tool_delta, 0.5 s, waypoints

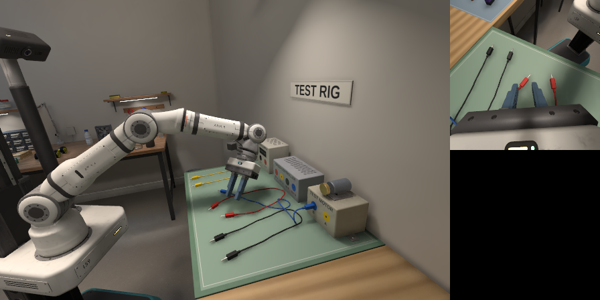R -6 375 609, -42 78 -47, -74 0 67, 28. Camera 442, -3 33 94, 100 9 0

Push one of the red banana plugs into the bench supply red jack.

R515492508465495545500
